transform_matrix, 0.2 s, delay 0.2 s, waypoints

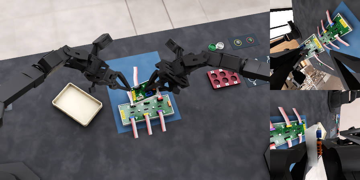R 312 7 156, -5 76 -64, -4 64 76, 16. L 320 89 169, -22 -77 -59, 56 40 -73, 66. Camera -100 137 959, 45 -9 -89, -12 -99 4
right matrix: -0.998 -0.039 -0.054 0.312 -0.067 0.644 0.762 0.007 0.005 0.764 -0.645 0.156; gripper: 0.016
left matrix: -0.799 0.558 -0.223 0.320 0.493 0.396 -0.775 0.089 -0.344 -0.729 -0.592 0.169; gripper: 0.066

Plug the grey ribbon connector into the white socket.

right matrix: -0.998 -0.039 -0.047 0.312 -0.061 0.649 0.758 0.007 0.001 0.759 -0.651 0.155; gripper: 0.012
left matrix: -1.000 -0.018 0.025 0.325 -0.029 0.832 -0.554 0.070 -0.011 -0.554 -0.832 0.182
